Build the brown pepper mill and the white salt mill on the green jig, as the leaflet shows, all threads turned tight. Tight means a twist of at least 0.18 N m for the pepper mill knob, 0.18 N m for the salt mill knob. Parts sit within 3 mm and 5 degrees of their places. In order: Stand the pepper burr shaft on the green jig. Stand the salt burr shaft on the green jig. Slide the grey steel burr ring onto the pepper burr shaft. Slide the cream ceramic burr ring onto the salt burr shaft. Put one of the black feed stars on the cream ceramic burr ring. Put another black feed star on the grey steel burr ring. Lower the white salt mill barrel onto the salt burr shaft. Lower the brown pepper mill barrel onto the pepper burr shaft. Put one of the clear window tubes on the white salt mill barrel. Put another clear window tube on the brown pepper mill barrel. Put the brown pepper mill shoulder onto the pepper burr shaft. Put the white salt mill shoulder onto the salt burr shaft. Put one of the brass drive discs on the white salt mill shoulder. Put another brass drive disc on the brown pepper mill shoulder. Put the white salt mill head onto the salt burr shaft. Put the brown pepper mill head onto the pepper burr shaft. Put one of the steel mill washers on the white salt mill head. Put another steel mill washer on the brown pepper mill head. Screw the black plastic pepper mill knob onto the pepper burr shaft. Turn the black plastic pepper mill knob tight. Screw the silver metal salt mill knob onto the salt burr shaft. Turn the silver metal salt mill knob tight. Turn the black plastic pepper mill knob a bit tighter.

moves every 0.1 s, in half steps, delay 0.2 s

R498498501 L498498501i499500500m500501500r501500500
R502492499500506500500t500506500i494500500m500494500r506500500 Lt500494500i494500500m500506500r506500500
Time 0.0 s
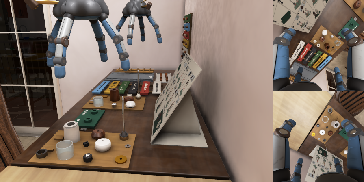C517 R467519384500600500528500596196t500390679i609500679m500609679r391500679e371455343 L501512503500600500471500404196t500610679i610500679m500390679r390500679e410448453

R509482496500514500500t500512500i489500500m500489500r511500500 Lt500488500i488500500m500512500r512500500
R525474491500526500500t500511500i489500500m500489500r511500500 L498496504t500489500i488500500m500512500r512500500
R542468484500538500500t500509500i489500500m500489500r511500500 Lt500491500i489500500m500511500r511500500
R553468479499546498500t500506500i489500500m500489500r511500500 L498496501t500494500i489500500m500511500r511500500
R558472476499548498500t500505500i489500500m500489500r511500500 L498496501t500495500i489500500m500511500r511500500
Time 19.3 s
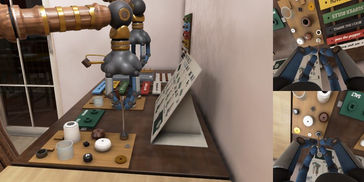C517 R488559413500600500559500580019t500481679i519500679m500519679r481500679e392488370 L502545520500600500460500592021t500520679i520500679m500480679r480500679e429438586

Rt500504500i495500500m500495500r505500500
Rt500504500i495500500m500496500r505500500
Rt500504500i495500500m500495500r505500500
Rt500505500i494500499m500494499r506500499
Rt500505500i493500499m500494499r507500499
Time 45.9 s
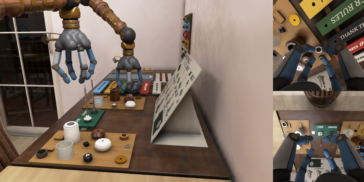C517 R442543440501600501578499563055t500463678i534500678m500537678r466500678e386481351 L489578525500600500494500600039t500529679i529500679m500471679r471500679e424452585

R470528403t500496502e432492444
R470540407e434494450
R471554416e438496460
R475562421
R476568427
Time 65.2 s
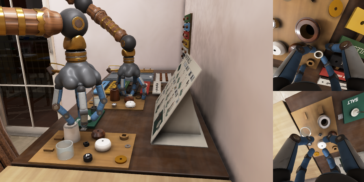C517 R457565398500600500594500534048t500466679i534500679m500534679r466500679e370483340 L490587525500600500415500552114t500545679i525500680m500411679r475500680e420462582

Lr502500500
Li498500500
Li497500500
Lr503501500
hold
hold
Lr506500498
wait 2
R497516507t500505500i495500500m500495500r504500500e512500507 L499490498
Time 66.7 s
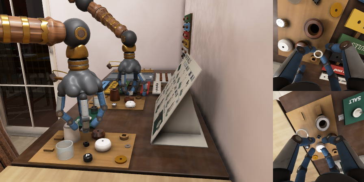C517 R457572401500600500594500534038t500471679i528500679m500529679r470500679e371485343 L491579521500600500416500554114t500545679i526500682m500411679r477500680e421460583

R497498499t500505498i492500496m500493497r507500497 L491424420500508500500e532466469
Rt500501500i499500500m500499500r501500500 L482428418500510500500e530472466
Rt500502499i496500499m500496499r504500499 L478434419500510500500e531474463
Rt500504498i494500497m500493497r506500497 L472438418500510500500e528476462
Rt500498501i503500501m500502501r499500501 L466442415498510501500e527480458
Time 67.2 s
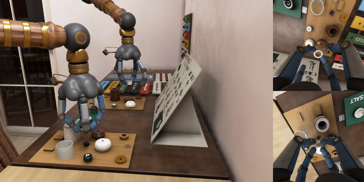C517 R457574401500600500594500534028t500476678i523500677m500523678r475500677e371486344 L490559500501600500421500562115t500545679i526500682m500411679r477500680e430449578

Rt500497502m500505502 L460446414498510501500e526482456
L454452415501510502500e524486453
L448458414500510500500e522490450
L441466414498510501500e519494449
L436474417498510501500e518496447
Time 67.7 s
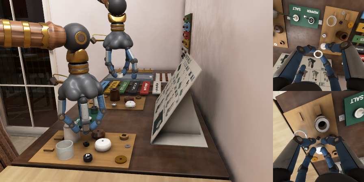C517 R457574401500600500594500534031t500474679i525500678m500525678r475500678e371486344 L479545476500600500427500569115t500545679i526500682m500411679r477500680e436443568

L430484422500510500500
L425494425500510500500
L420508433500508500500
L421516444498508501500e503520453
L436518461498508501500
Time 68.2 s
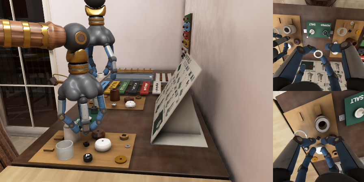C517 R457574401500600500594500534032t500474679i525500678m500526678r474500678e371486344 L461540454501600500434500575115t500545679i526500682m500411679r477500680e441443554

L457516478
L477510491498502501500
hold
R498498501
hold
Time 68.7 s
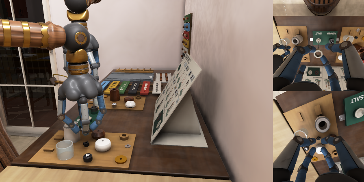C517 R457574401500600500594500534032t500474679i525500678m500526678r474500678e371486344 L448545446500600500438500578115t500545679i526500682m500411679r477500680e441447546

hold
hold
L497498502
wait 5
R498498504 L499498503
hold
hold
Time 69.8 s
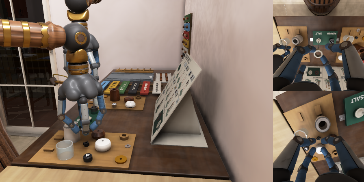C517 R457574401500600500594500534032t500474679i525500678m500526678r474500678e371486344 L448545446500600500438500578115t500545679i526500682m500411679r477500680e441447547

hold
R499484503 L499514503
R499470503 L501532504
R498480501 L498554504501500494500e493522490
R497504502 L495572503500500488500e490530488
R497538502 L491578504497500478500e485540491
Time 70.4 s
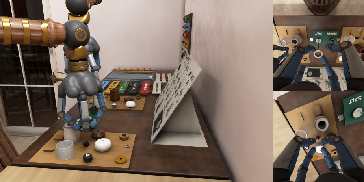C517 R457571401501600500594500534032t500474679i525500678m500526678r474500678e371485343 L449548446500600500438500578115t500545679i526500682m500411679r477500680e440449546

R499562503 L488574503497500471500e482540495
R499566503 L485566503495500467500e482542490
R498554501 L488558503494500466500e480542492
R497536502 L488552503495500467500e479542490
R497518502 L488546503496500472500e480540487
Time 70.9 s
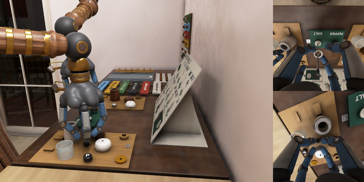C517 R458582401500600500594500534032t500474679i525500678m500526678r474500678e371488347 L448568446520598498439514578115t500545679i526500682m500411679r477500680e436459544

R498506501 L491538501497500481500
R498500501 L494528502499500491500
L497514502499500496500
L498504501
hold
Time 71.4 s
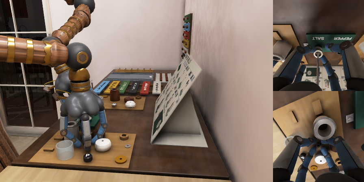C517 R457588401500600500594500534032t500475679i525500678m500526678r474500678e371490349 L447580446540592496443528577115t500545679i526500682m500411679r477500680e431468541

hold
Rt500503500i498500500m500498500r502500500 L498496501t500498500i494500497m500502500
Rt500505500i496500500m500496500r504500500 Lm500508500
Rt500505500 L498496501m500512500
Rt500505500i495500500m500496500r504500500 L499494503m500512500
Rt500505500i496500500m500496500r504500500 L499480503501500504500m500512500
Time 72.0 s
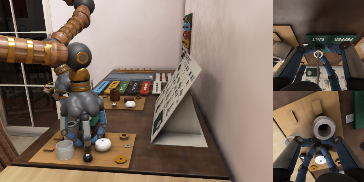C517 R457588401500600500594500534028t500477679i524500679m500524679r476500679e371490349 L447580446541591495444529577111t500543679i525500681m500413679r476500681e431469541

Rt500505500i495500500m500496500r504500500 L501466502501500509500m500512500
Rt500505500i495500500m500495500r505500500 L504458502502500518500m500512500e520464506
Rt500505500i495500500m500495500r505500500 L508452502504500528500i496500498m500512500
Rt500505500i495500500m500495500r505500500 L510442501503500534500m500512500
Rt500500499i495500500m500500499r505500500 L510432501503500537500m500512500
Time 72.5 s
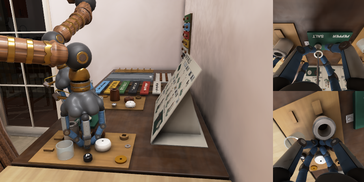C517 R457588401500600500594500534014t500485679i518500679m500519679r482500679e371490349 L447574446534594496442524578092t500543679i525500681m500432679r476500681e433464543

Rt500503498i496500498m500495498r504500498 L510422501504500536500m500512500e522450505
R498500501t500506496i492500495m500491495r508500495 L509414499504500531500m500512500e522450500
R498492501t500510495i488500492m500486493r512500492 L504416499502500521500i495500498m500504500r505500498e517458503
R502476503t500509495 L501426504i515500499m500508500r484500499e513464508
R513454513500498500500m500488493 L499452520i518500498r476500497
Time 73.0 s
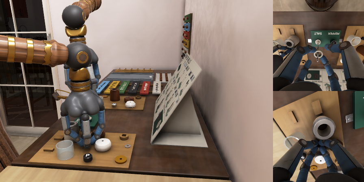C517 R457588401500600500594500534011t500486679i515500679m500517679r484500679e371490349 L449555446504600499438503578074t500543679i525500680m500449679r476500681e439451545

R526436526e540474503 L500480540500498500500i520500497r476500497
R531424537500498500500t500508496e549470506 L501504567500496500500i511500499r489500499
R530416545e550470510 L502520587500494500500i504500501r499500501
R523416550500498500500e548472511 L502528597i500500501
R515416555 L500532598500496500500r503500501
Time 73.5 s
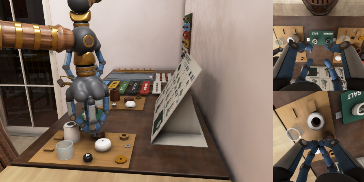C517 R463574406501600500593499536010t500487679i514500678m500516679r485500678e377485348 L449545454500600500437500577066t500543679i543500678m500457679r454500678e440445554

R508420559500498500500 L502536597500494500500i499500500
R503422563500498500500 L500538595501494502500i499500500e468504569
R492428568500498500500 L501540593503494501500e468504561
R482436571500498500500 L503542592502494499500e465508559
R466452575500496500500 L502546590500496500500e462508559
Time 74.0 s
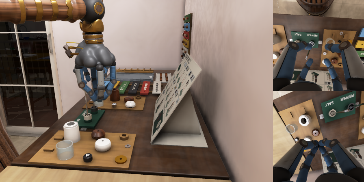C517 R467552421501600500593499537010t500487679i514500678m500516679r485500678e388479351 L450555481500600499433500574066t500543679i543500679m500457679r457500679e431447577

R451468575 L500548588500496500500e464508550
R438492567 L501550581500494500500e465512542
R435512554501498502500 L500552569
R445520533 L500546548502496499500
R462518518e493512507 L499534527
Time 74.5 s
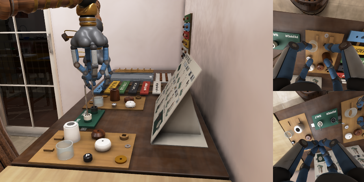C517 R457541441501600500592499539010t500487679i514500678m500516679r485500678e393479358 L451568505500600499429500571066t500543679i543500679m500457679r457500679e420449593

R482512505 L498518508
R494504499
hold
Ri489499494m501488494r511501494
hold
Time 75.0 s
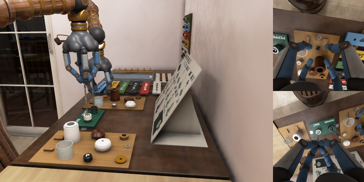C517 R448545446501600500592500540010t500487679i514500678m500516679r485500678e391483360 L451577512500600500428500569066t500543679i543500679m500457679r457500679e417453595

hold
hold
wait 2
R497500495 L498498497
hold
R498498497 L498498497
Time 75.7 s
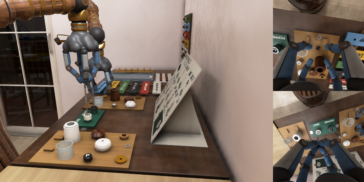C517 R448545446500600500592500540010t500487679i514500679m500516679r485500678e391483360 L451576512500600500428500569066t500543679i543500679m500457679r457500679e417453595

hold
hold
hold
L497500499
hold
hold
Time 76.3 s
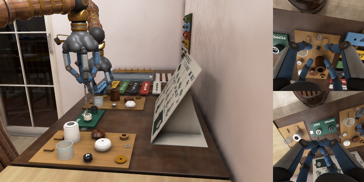C517 R448545446500600500592500540010t500487679i514500679m500516679r485500678e390483359 L451576512500600500428500569066t500543679i543500679m500457679r457500679e417453595

hold
Lt500518501i494500501m500489501r506500501
Lt500523503m500485503
Lt500523503i494500501m500485503r506500501
Rr510499494 Lt500523500i494500501m500485502r506500501
Lt500521499i494500501m500485501r507500500
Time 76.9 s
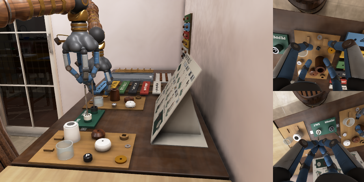C517 R448545446500600500592500540010t500487679i514500679m500516679r485500678e390483359 L451577512500600500428500569095t500561681i539500680m500447681r462500680e417453595

Lt500519497i493500500m500487500r508500499
Lt500512498i491500498m500488499r509500498
Li492500499m500489499
Li495500499m500489499
Lm500489498r502500500
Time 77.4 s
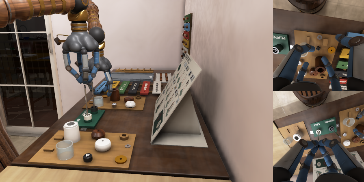C517 R448545446500600500592500540010t500487679i514500679m500516679r485500678e390483359 L451577512500600500428500569142t500589679i529500680m500427682r472500679e417453595

Lm500490498
Lm500491498
hold
Lm500497499
hold
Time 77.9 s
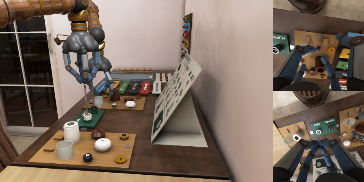C517 R448545446500600500592500540010t500487679i514500679m500516679r485500678e390483359 L451577512500600500428500569158t500590679i525500679m500412680r475500679e417453595

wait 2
R496500498500494500500 L498514497
R496500498500488500500 L498532497
R497500499500482500500 L496542498
R497500499500480500500 L497542499
R497502499500480500500 L499532498e503516483
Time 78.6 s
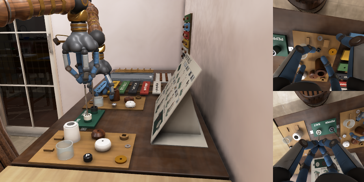C517 R448545446500600500589500546010t500487679i514500679m500516679r485500678e391482359 L451581512500600500428500569160t500590679i525500679m500410679r475500679e416455594

R497508499500480500500 L499516498
R497532499500488500500 L497506499
R498560497500496500500e492512505 Li499500500
R497582499e486520512 L497500499
R499592498e482526517
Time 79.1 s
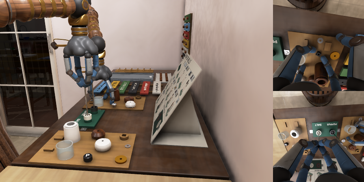C517 R448551446500600500581500559010t500487679i514500679m500516679r485500678e392481358 L451588512500600500428500569160t500590679i525500679m500410679r475500679e416459591

R497592499e483528518
R497584499e486524519 Li500501499r500500499
R499562498e491516515
R499538498
R497516499 Li501500501r500500501
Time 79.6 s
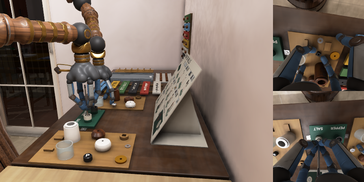C517 R448575446500600499581501559010t500487679i514500679m500516679r485500678e388487363 L451588512500600500428500569160t500590679i524500678m500410679r475500678e416459591

hold
Li501499501
Ri489500493r509500495 Li501499501r499500501
Lt500503500i501498501
Lr498500501
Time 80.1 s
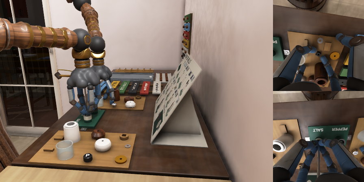C517 R448578446500600500581500559010t500487679i514500679m500516679r485500678e387489364 L451588512500600500428500569160t500590679i525500679m500410679r476500679e416459591

hold
hold
Li498500500r502501500
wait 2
Lr501500500
Li500500501r499500501
Li501500501
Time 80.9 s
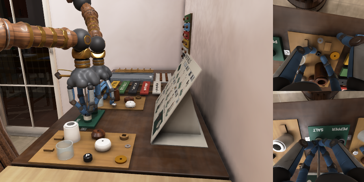C517 R448578446500600500581500559010t500487679i514500678m500516679r485500678e387489364 L451588512500600500428500569163t500593679i523499679m500410679r477500679e416459591

hold
hold
Rt500509495i490500495m500488493
hold
hold
Li498501500r502499500
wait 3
Li501500501r499500501
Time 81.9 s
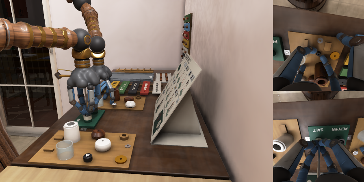C517 R448578446500600500581500559009t500487679i514500678m500516679r485500678e387489364 L451587512500600500428500569163t500593679i521500679m500410679r479500679e416459591

hold
hold
hold
hold
Li498500500r502500500
hold
hold
hold
Li501500501r499500501
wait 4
Ri489499494m501488493r509501495 Li498500500r502500500
hold
hold
Li498499500
Li498499500r501500500
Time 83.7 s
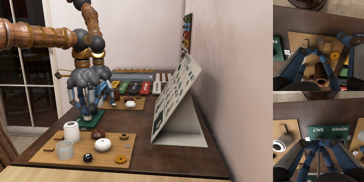C517 R448578446500600500581500559009t500487679i514500678m500516678r485500678e387489364 L451587512500600500428500569163t500593679i517500680m500410679r482500680e416459591

Li498499500
hold
hold
hold
Rt500505497i495500497m500494497r505500498
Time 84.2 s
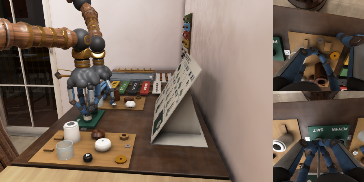C517 R448578446500600500581500559009t500487679i514500678m500516678r485500678e387489364 L451587512500600500428500569163t500593679i515500680m500410679r483500680e416459591

Rt500501500i499500500m500499500r501500500
R499496498t500499500i501500500m500501500r499500500
R499492498t500498500i502500500m500501500r498500500 L497500499
R497480499t500498499i502500499m500502499r498500499 L497488499500502500500
R497462499t500497499i503500499m500503499r497500499 L499472498i498500500
R497436499t500490500i508500500m500508500r492500500 L499442496500506500500i498501500
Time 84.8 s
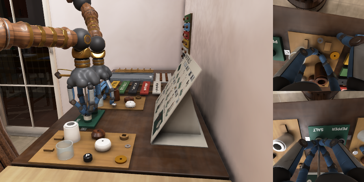C517 R448578446500600500581500559013t500486679i516500679m500518679r483500679e387489363 L451587512500600500428500569163t500593679i515500680m500410679r483500680e416459591

R497414499t500486501i513500501m500513501r486500501e518474483 L498418494500510500500i498502500r502500500
R497402499t500483501i517500501m500517501r482500501e524468482 L498402489500512500500i498502500
R497402499t500482500i519500500m500519500r481500500e525468486 L497394485500512500500e524434511
R497416499t500487500i515500500m500514500r486500500e521474491 L498392479500514500500i497500499e527432504
R497434495500498500500m500507500r492500500e516478492 L499396472501514502500i497498499e527436497
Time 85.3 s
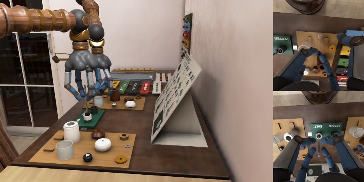C517 R448559446501600500581499559040t500471679i528500679m500530679r470500679e390483359 L451570511501600500433500574163t500593679i515501681m500410679r483500681e418449596

R495470477500496500500t500497500 L497398463501514502500i496496498e529444486
R490504456500494500500 L497404452501514502500e532450476
R487534437501490502500 L497418433500514500500e539460460
R487552425501486502500 L497436416500514500500e545474442
R485560419500486500500 L498468403501514502500e549496422
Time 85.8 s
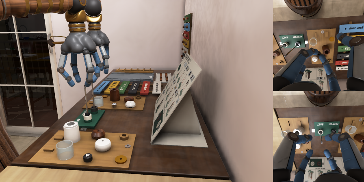C517 R447546441501600500579499561066t500457679i543500679m500543679r457500679e390479353 L451543502501600500443500582163t500593679i514498681m500410679r482500681e425432595

R485562419500486500500 L498500398501514502500e547520407
R487560422500486500500 L497528401498514501500e538532408
R487556429498486501500 L497544416499512498500e529534416
R488542446497490499500 L497544440499508498500
R493526464499494498500 L497532463499506498500
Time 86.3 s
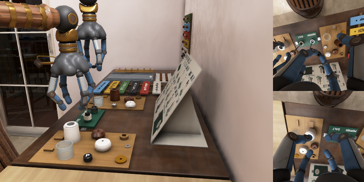C517 R444562420500600501570499571066t500457679i543500679m500543679r457500679e376479341 L451537477500600500455500589163t500593679i514498680m500410679r482500681e437432574

R495510484 L497516485
R496500498
hold
hold
hold
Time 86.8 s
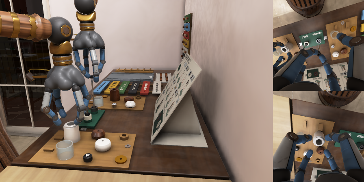C517 R443569411501600500566499575066t500457679i543500679m500543679r457500679e371479337 L451545467500600500459500591163t500593679i514498680m500410679r482500681e440437564

hold
hold
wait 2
R498498504 L498500504
R499498506 L499500506
hold
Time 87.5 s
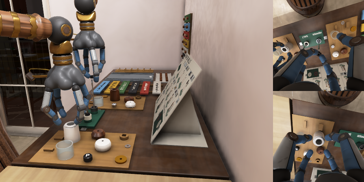C517 R443569411501600500566500575066t500457679i543500679m500543679r457500679e371479337 L451545467500600500459500591163t500593679i514498680m500410679r482500681e440437564

L498498501
hold
R497502499
R498516501 L497498502500494500500
R497532502 L497500502500488500500
R497538502 L497504502500484500500
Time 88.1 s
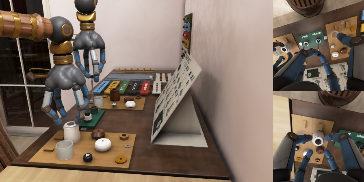C517 R443569411501600500566500575066t500457679i543500679m500543679r457500679e372479337 L451545468500600500459500591163t500593679i514498680m500410679r482500681e439437565

R498536501 L497510502500482500500
R498522501 L497532502500488500500
R498506501 L498560501e494534487
L498582501e491544482
L498594501e487552480
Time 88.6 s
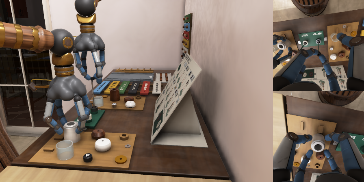C517 R443578412500600500566500575066t500457679i543500679m500543679r457500679e371482340 L451548468500600500448500585163t500593679i514498680m500410679r482500681e438441565

L496594501e485556477
L497586502e486548478
L498562501e489534483
L498538501e492522488
L498516501
